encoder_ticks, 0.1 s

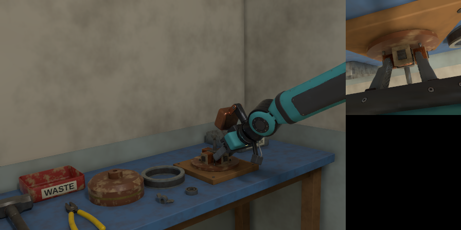R joints -36 -9 126 -19 13 23, 586 364 60, 66 39 -64, -51 86 1, 46. Base. Camera -499 626 405, 98 -10 -19, -11 -99 -4
1636,1951,3478,1830,2198,2306,46,0,0,2048

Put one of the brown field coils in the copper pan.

1636,1951,3478,1831,2198,2305,6,0,0,2048
